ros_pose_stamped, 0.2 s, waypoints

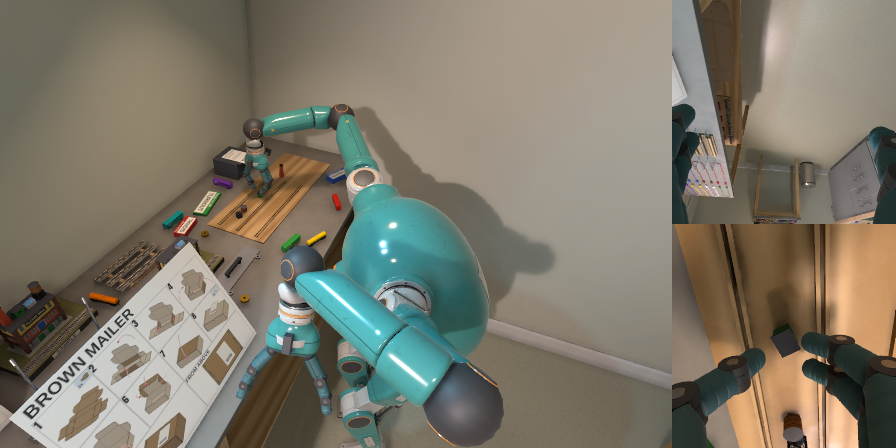R 435 -501 49, 0 0 -100, -88 47 0, 27, tips 0 -23 145, 12 21 146, -12 21 146. L 299 381 207, 12 47 -88, -96 27 1, 126, tips 0 75 145, 12 -74 147, -12 -74 147. Base. Camera 273 717 866, -9 -77 -63, -100 6 6
right_pose: {position: {x: 0.4353, y: -0.5007, z: 0.0490}, orientation: {x: 0.513, y: -0.858, z: 0.001, w: 0.002}}
right_gripper: {position: 0.0269}
right_thumb: {thumb_x: 0.0000, thumb_y: -0.0228, thumb_z: 0.1451}
right_index: {index_x: 0.0115, index_y: 0.0210, index_z: 0.1461}
right_middle: {middle_x: -0.0115, middle_y: 0.0214, middle_z: 0.1465}
left_pose: {position: {x: 0.2991, y: 0.3814, z: 0.2074}, orientation: {x: -0.586, y: 0.771, z: 0.154, w: 0.195}}
left_gripper: {position: 0.1261}
left_thumb: {thumb_x: 0.0000, thumb_y: 0.0752, thumb_z: 0.1454}
left_index: {index_x: 0.0115, index_y: -0.0741, index_z: 0.1465}
left_middle: {middle_x: -0.0115, middle_y: -0.0741, middle_z: 0.1465}
base: {forward: 0.0000, left: 0.0000, turn_left: 0.000}

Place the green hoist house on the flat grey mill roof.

right_pose: {position: {x: 0.4344, y: -0.5006, z: 0.0271}, orientation: {x: 0.518, y: -0.855, z: 0.003, w: 0.000}}
right_gripper: {position: 0.0279}
right_thumb: {thumb_x: 0.0000, thumb_y: -0.0236, thumb_z: 0.1450}
right_index: {index_x: 0.0115, index_y: 0.0218, index_z: 0.1462}
right_middle: {middle_x: -0.0115, middle_y: 0.0221, middle_z: 0.1461}
left_pose: {position: {x: 0.2990, y: 0.3813, z: 0.2073}, orientation: {x: -0.588, y: 0.770, z: 0.154, w: 0.193}}
base: {forward: 0.0005, left: 0.0005, turn_left: 0.001}
